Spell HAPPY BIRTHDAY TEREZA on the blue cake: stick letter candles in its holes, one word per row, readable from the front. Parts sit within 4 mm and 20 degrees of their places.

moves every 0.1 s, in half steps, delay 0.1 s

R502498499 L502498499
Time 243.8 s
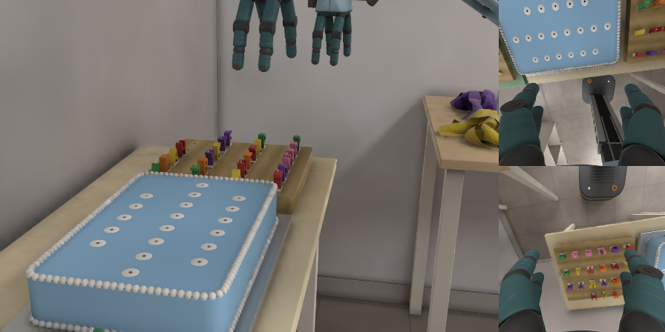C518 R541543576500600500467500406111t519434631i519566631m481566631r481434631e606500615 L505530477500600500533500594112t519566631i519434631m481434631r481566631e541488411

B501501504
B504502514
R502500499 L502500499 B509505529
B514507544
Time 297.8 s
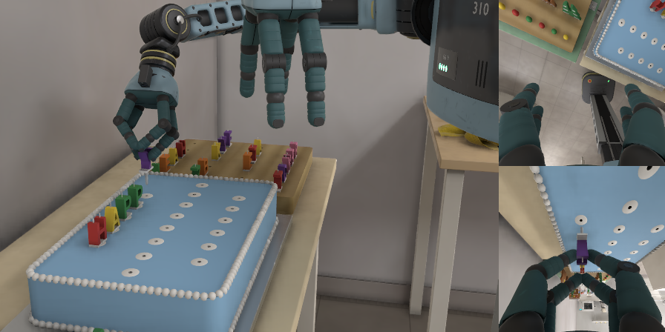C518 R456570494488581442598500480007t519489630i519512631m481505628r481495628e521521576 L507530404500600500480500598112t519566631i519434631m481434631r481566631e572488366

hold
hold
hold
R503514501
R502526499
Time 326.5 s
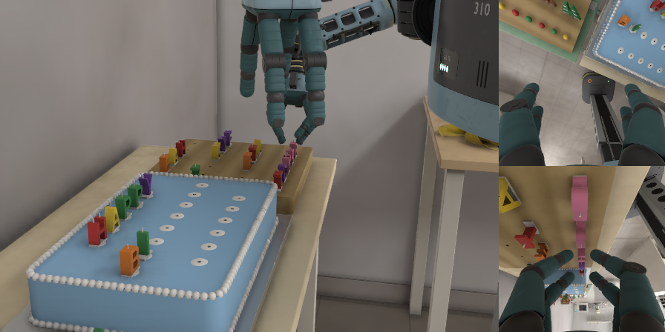C518 R521587573488581442598500480022t518481631i519519631m481519631r481481631e600515601 L507530404500600500480500598112t519566631i519434631m481434631r481566631e572488366

R501538502t500506499i500496500m500495500r500505500
R503528501
Rt500506500i500496500r500505500
R502506499t500504500i500496500m500495500r500505500
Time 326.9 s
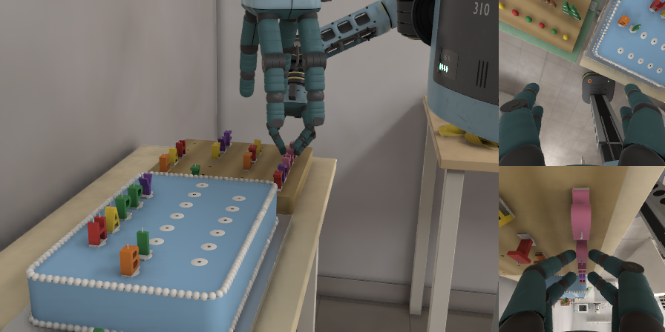C518 R521593573488581442598500480014t518486631i519516631m481515631r481485631e597515602 L507530404500600500480500598112t519566631i519434631m481434631r481566631e572488366

Ri500496500
Rt500505498i500492497m500492497r500508497
R502496499t500516492i500476488m500477488r500523487
R502476499t500525485i500465477m500467477r500533476e508502498
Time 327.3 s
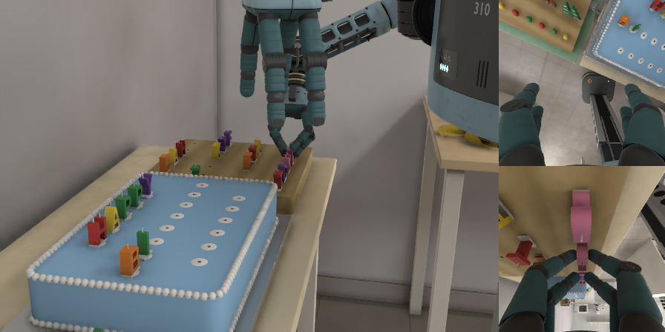C518 R521593573488581442598500480010t518488631i519514631m481509630r481491630e597516602 L507530404500600500480500598112t519566631i519434631m481434631r481566631e572488366

R502450499t500522488i500468481m500475483r500525483e519500493
R502416499m500476485r500524485e527492491
R501392495t500520490e529488490
R495376480e523488491
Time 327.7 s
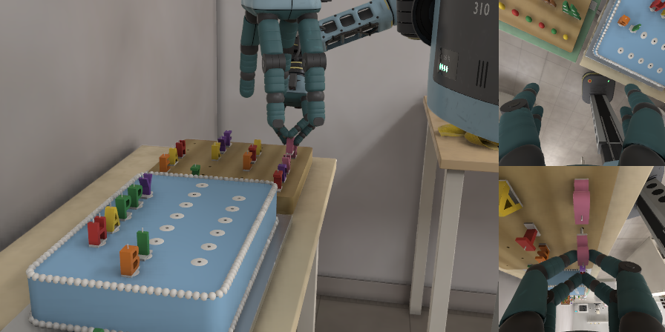C518 R521585574488581442598500479007t518490630i519513630m481505628r481495628e599515601 L507530404500600500480500598112t519566631i519434631m481434631r481566631e572488366

R487378459i500469481e505492497
R473398428
R462424401t501519490i500470482m500478485r500523485
R454456383
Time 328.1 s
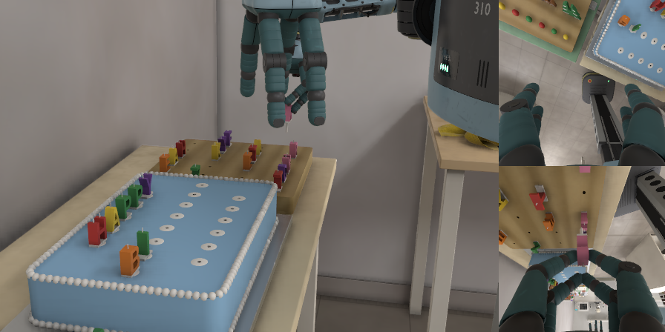C518 R518566567488581443598500479007t518489630i519513630m481505628r481495628e601513600 L507530404500600500480500598112t519566631i519434631m481434631r481566631e572488366

R450478374t500519491i500470483m500478486r500522486
R449492367e405510520
R448496366
R448498366
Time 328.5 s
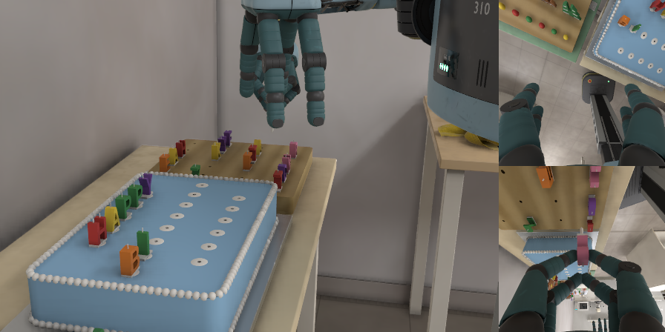C518 R509563547489581443598500480007t518489630i519513630m481505628r481495628e590513604 L507530404500600500480500598112t519566631i519434631m481434631r481566631e572488366

R448498366t500518491i500471484m500479487r500521487
R448498366i500472484m500480487
R448498366t500517492m500480488r500520488
R448498366
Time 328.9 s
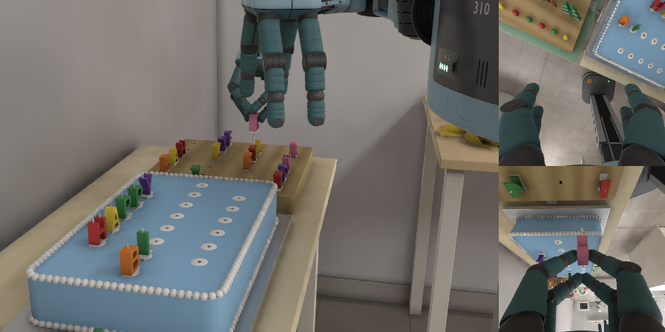C518 R500563526489581443598499480007t518489630i519513630m481505628r481495628e569515605 L507530404500600500480500598112t519566631i519434631m481434631r481566631e572488366

R448498366
R448498366
R448498366
R448498366e377514415
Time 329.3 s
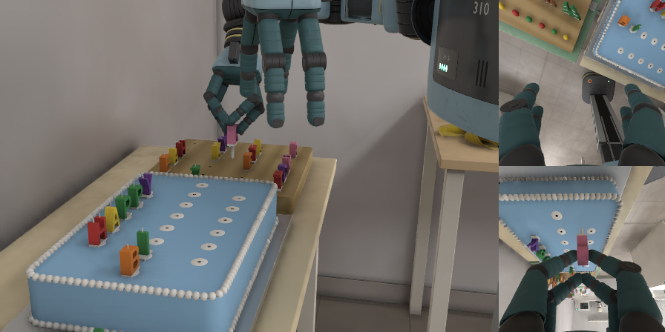C518 R491563505489581443598499480007t518489630i519513630m481505628r481495628e546519598 L507530404500600500480500598112t519566631i519434631m481434631r481566631e572488366

R448498366i500473485m500481488r500519488
R448498366
R449500367
R449500367
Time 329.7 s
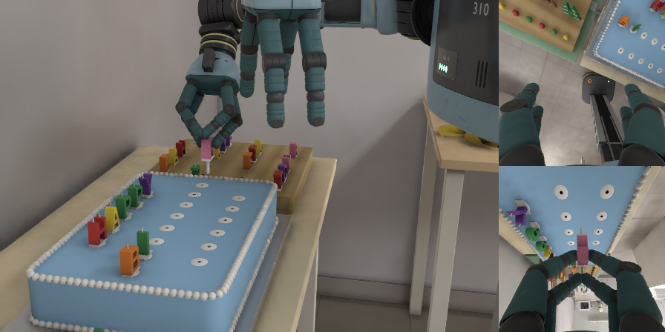C518 R481563483489581443598499480007t518489630i519513630m481505628r481495628e527521584 L507530404500600500480500598112t519566631i519434631m481434631r481566631e572488366

R447500368
R449502372
R453508381
R461520400
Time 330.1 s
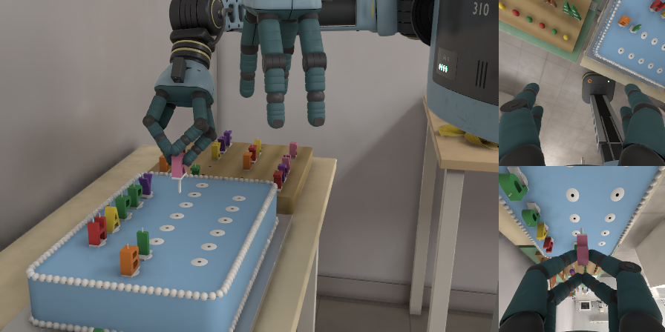C518 R472563462489581443598499480007t518489630i519513630m481505628r481495628e514522565 L507530404500600500480500598112t519566631i519434631m481434631r481566631e572488366

R470532422
R481538453
R491536477
R496526493
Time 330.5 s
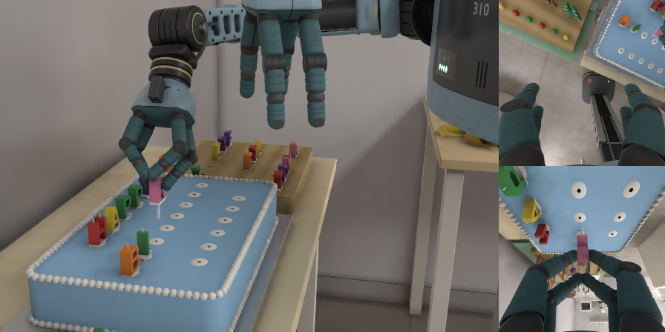C518 R467568450489581443598499480007t518489630i519513630m481505628r481495628e510524550 L507530404500600500480500598112t519566631i519434631m481434631r481566631e572488366

hold
hold
hold
hold
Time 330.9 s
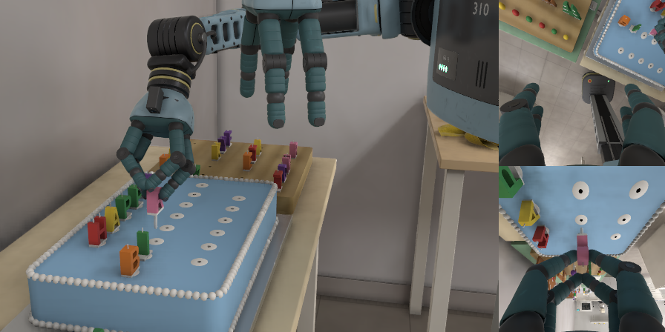C518 R467570449488581442598500480007t518489630i519513630m481505628r481495628e510526549 L507530404500600500480500598112t519566631i519434631m481434631r481566631e572488366

hold
hold
R502498503
R503498505
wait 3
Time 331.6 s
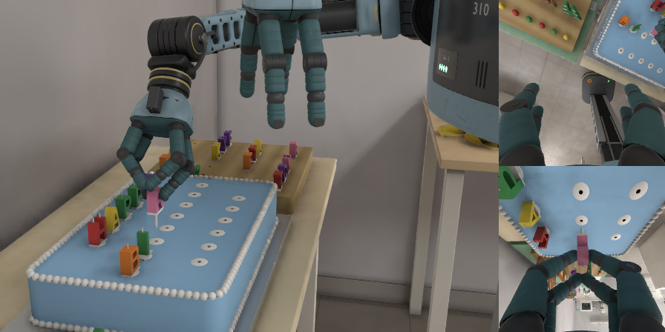C518 R467570450488581442598500480007t518489630i519513630m481505628r481495628e510526549 L507530404500600500480500598112t519566631i519434631m481434631r481566631e572488366

hold
R502514503
R502528503
R502532499
R500528493
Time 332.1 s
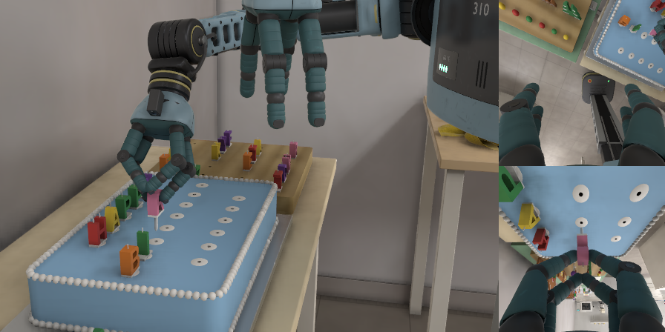C518 R467572450488581442598500480007t518489630i519513630m481505628r481495628e510526549 L507530404500600500480500598112t519566631i519434631m481434631r481566631e572488366

R501520495
R500516500
R502510503
hold
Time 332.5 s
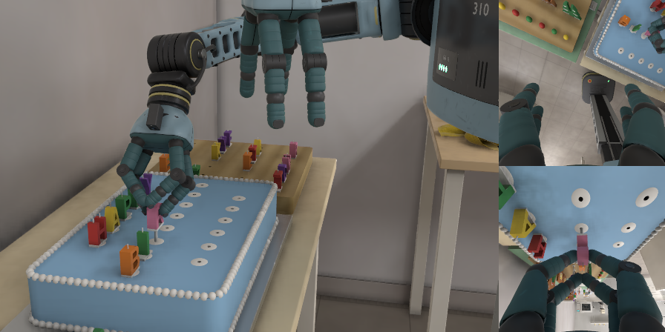C518 R467576449488581442598500480007t518489630i519513630m481505628r481495628e510528548 L507530404500600500480500598112t519566631i519434631m481434631r481566631e572488366

R502502503
hold
Rt500516492i500472484
hold
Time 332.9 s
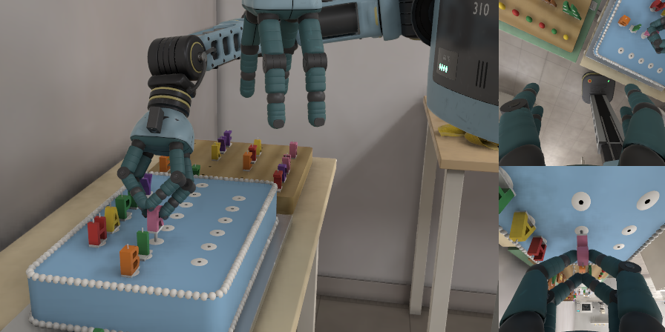C518 R467577449488581442598500480007t518489630i519513630m481505628r481495628e510529548 L507530404500600500480500598112t519566631i519434631m481434631r481566631e572488366

R503508501
R503522501
R503532501
R501532502e500510493
Rt500509497i500485494m500490495r500511495e500504496
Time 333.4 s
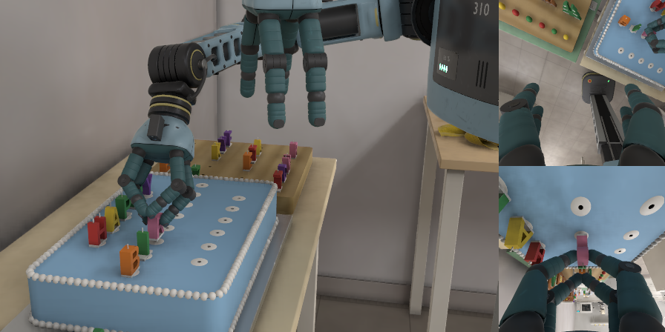C518 R467580449488581442598500480007t518489630i519513630m481505628r481495628e510530548 L507530404500600500480500598112t519566631i519434631m481434631r481566631e572488366

R501508502t501500500i500499500m500499500r500499500
R504500502t500498500i500502500m500502500r500498500
Rt500496500i500504500m500504500r500496500
R503486501t500495500i500506500m500508501r500493501
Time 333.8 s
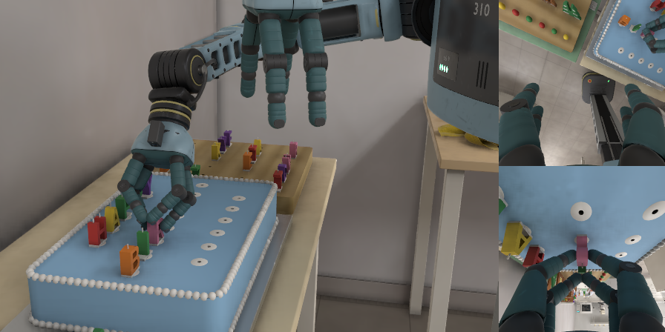C518 R467582449488581442598500480012t518487631i519515631m481507629r481493629e510530548 L507530404500600500480500598112t519566631i519434631m481434631r481566631e572488366

R501462502t500494500i500506500m500509501r500491501
R510440517i500502501m500508502r500492502
R526432547t500498500m500506501r500494501
R544444581i500499500m500504501r500496501
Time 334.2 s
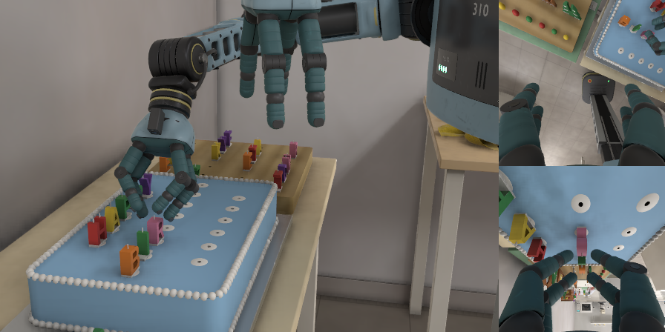C518 R467576450488581442598500479023t518481630i519520631m481516630r481484630e510528549 L507530404500600500480500598112t519566631i519434631m481434631r481566631e572488366

R556466606
R565486622
R570498629
R572504629
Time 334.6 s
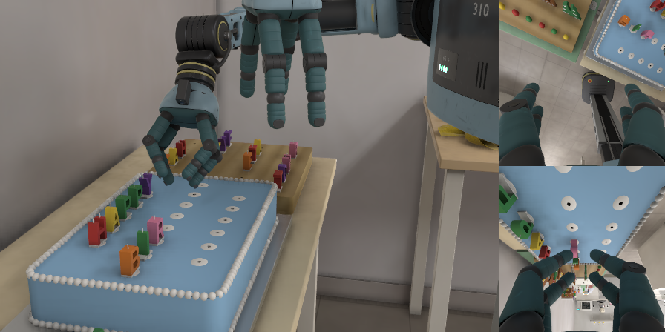C518 R476570467487581442598501479022t518481631i519519631m481519631r481482631e515525565 L507530404500600500480500598112t519566631i519434631m481434631r481566631e572488366

R572508629
R572508629
R572508629
R572508629
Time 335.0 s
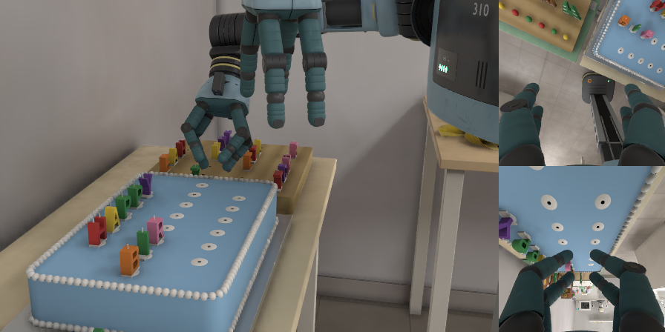C518 R487571487487580442598501479022t518481631i519519631m481519631r481482631e528524585 L507530404500600500480500598112t519566631i519434631m481434631r481566631e572488366

R571508628
R571512628
R571516628
R569524624
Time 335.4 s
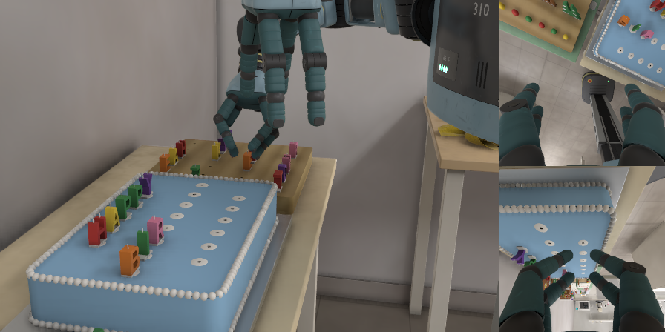C518 R499573508487580442598501479022t518481631i519519631m481519631r481482631e549520599 L507530404500600500480500598112t519566631i519434631m481434631r481566631e572488366

R565534617
R558542601e610476516
R547550584e580482506
R537548562e555488502
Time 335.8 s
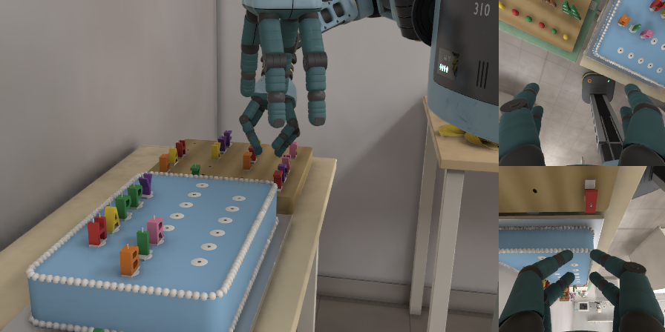C518 R509579526487580442598500479022t518481631i519519631m481519631r481482631e571514605 L507530404500600500480500598112t519566631i519434631m481434631r481566631e572488366

R527542545e532494499
R517530529e515496498
hold
hold
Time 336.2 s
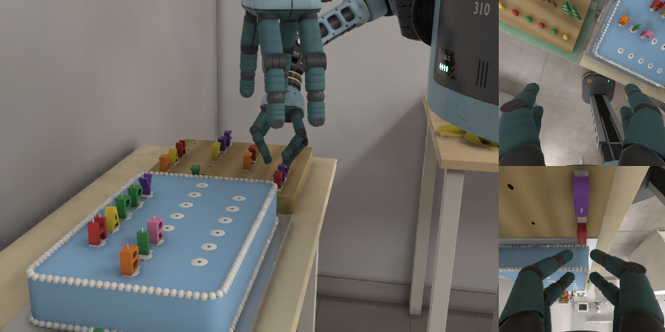C518 R513585533488580442598500480022t518481631i519519631m481519631r481482631e579513605 L507530404500600500480500598112t519566631i519434631m481434631r481566631e572488366

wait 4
R503500498
R502500496
hold
hold
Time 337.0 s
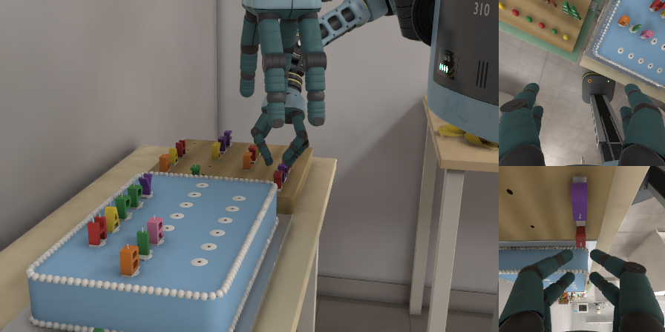C518 R513586534488581442598500480022t518481631i519519631m481519631r481482631e579513605 L507530404500600500480500598112t519566631i519434631m481434631r481566631e572488366

hold
R500514500
R498530501
R498540501
R501538502t500505500i500496500m500496500r500504500
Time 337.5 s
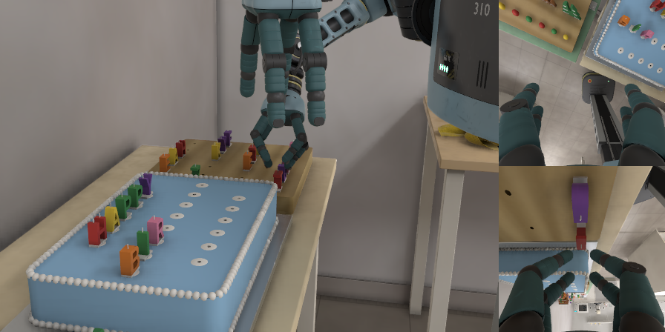C518 R513588533488581442598500480022t518481631i519519631m481519631r481482631e578513605 L507530404500600500480500598112t519566631i519434631m481434631r481566631e572488366

R503526501t500509500
R503516501t500504500i500496500
Rt500504500i500496500m500496500r500504500
Rt500499500i500501500m500496500r500504500
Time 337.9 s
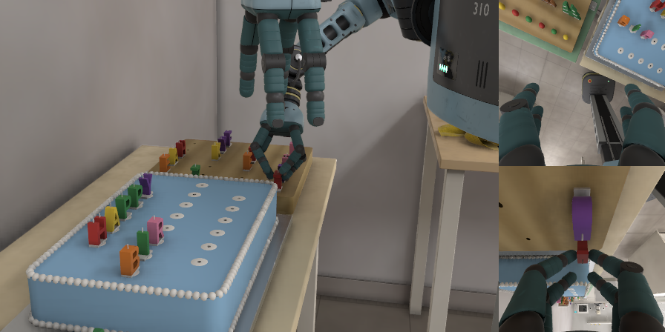C518 R513593534488581442598500480012t518487631i519516631m481515631r481485631e575514605 L507530404500600500480500598112t519566631i519434631m481434631r481566631e572488366

Ri500501500m500496500
R502496499t500506498i500490497m500492497r500508497
R502478499t500518491i500472485m500475486r500524486
R502452499t501527484i500459472m500464473r500536473
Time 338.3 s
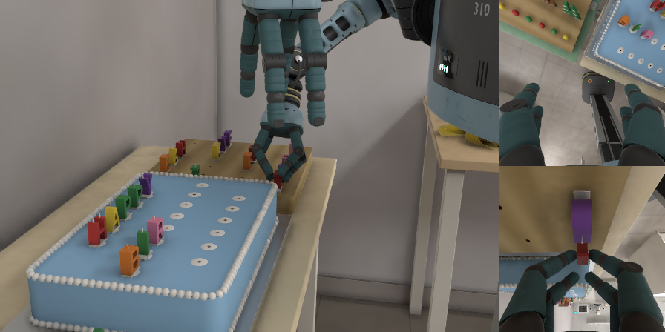C518 R513593534488581442598500480012t518487631i519515631m481511630r481489630e575514605 L507530404500600500480500598112t519566631i519434631m481434631r481566631e572488366

R502420499t501526484m500469476r500531476
R501394495t500525486i500462474m500471479r500529479e539494500
R495380484t500524487i500463475m500472480r500528480
R485380467
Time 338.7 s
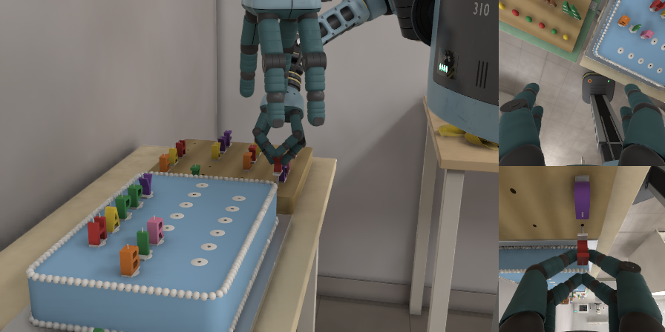C518 R512583534488581443598500479007t519489629i519513630m481505627r481495627e579512605 L507530404500600500480500598112t519566631i519434631m481434631r481566631e572488366

R470398441t500523487m500473480
R453422416
R440452396i500464476r500527481
R436474385
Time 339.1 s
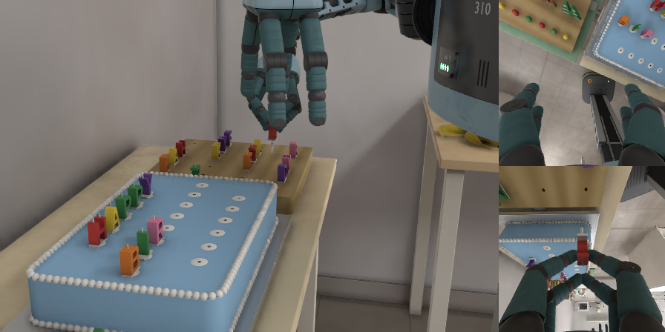C518 R508566526488581443598500480007t519489629i519513630m481505627r481495627e574513605 L507530404500600500480500598112t519566631i519434631m481434631r481566631e572488366

R436488380
R436494380
R435498378
R435498378e372524422
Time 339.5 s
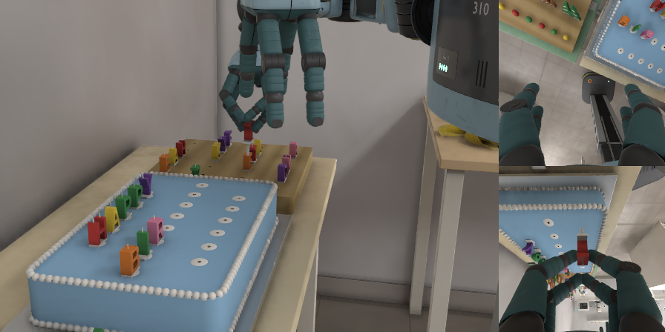C518 R497563508489581443598499480007t519489629i519513630m481505627r481495627e550518600 L506530404500600500480500598112t519566631i519434631m481434631r481566631e572488366

R435498378e380514411
R435498378e392512404
R435500378e401510396
R434500381
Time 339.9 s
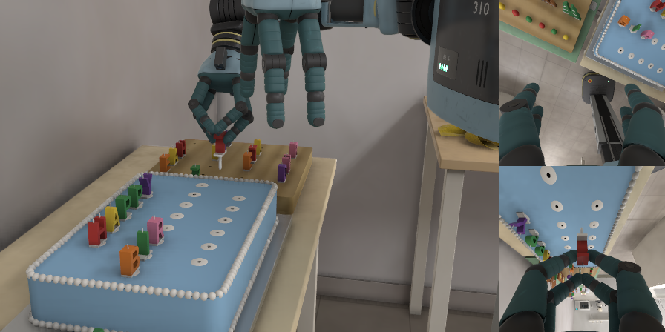C518 R486563489489581442598499480007t519489629i519513630m481505627r481495627e530522587 L507530404500600500480500598112t519566631i519434631m481434631r481566631e572488366

R437506386
R442512395
R452522412
R465532433
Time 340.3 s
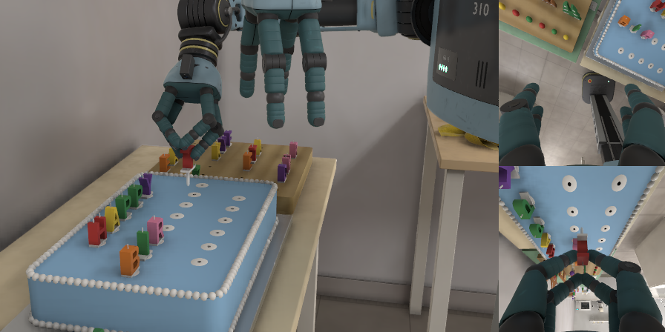C518 R475563470489581442598499480007t519489629i519513630m481505627r481495627e517523569 L507530404500600500480500598112t519566631i519434631m481434631r481566631e572488366

R478538459
R489536481
R497526495
hold
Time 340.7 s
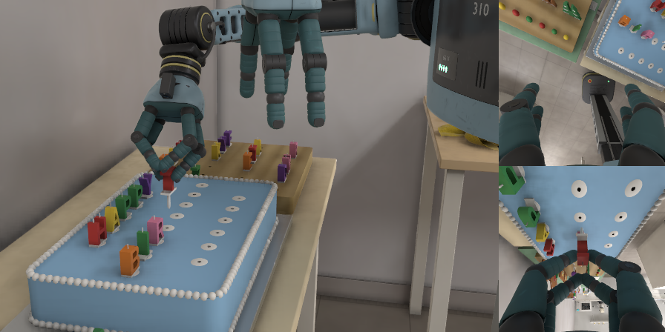C518 R470568461489581442598499480007t519489629i519513630m481505627r481495627e513526560 L507530404500600500480500598112t519566631i519434631m481434631r481566631e572488366

hold
Rt500522488i501464475m500473481
hold
hold
hold
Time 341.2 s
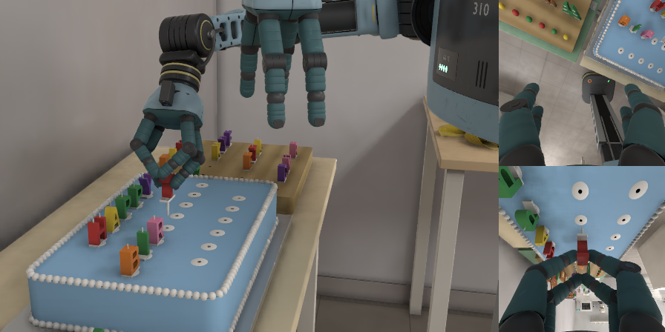C518 R469570461488581442598500480007t519489629i519513630m481505627r481495627e513526560 L507530404500600500480500598112t519566631i519434631m481434631r481566631e572488366

hold
R502498503
hold
Ri501464475
Ri501464475
Ri501464475
Ri501464475
Ri501464475
R501506502i501463475
R502520503i501463475
R500530500i501463475
